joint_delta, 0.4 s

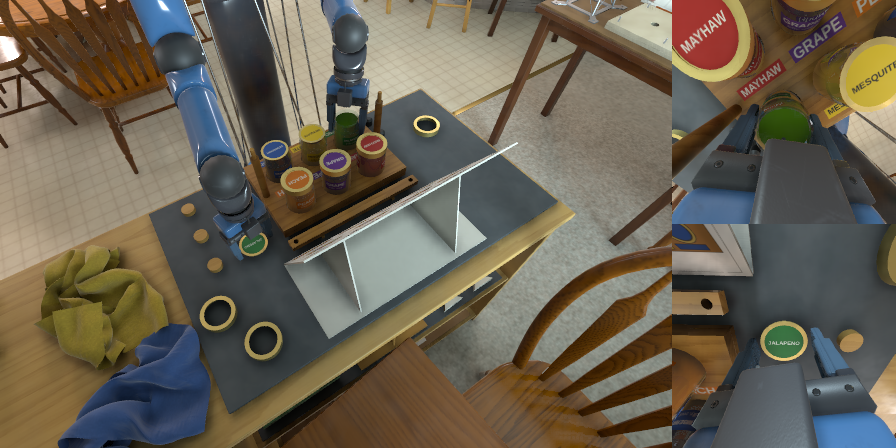R joints 8 14 75 0 -89 -20, 515 -279 31, 0 0 -100, 21 -98 0, 74. L joints -24 -11 112 4 -90 -21, 372 66 86, 14 -14 -98, -71 -70 0, 69. Torso joints 778. Base. Camera 974 -312 723, -48 26 -84, 53 85 -4

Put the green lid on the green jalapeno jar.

R500500500500500500486 L499501499500500501515 B500500500
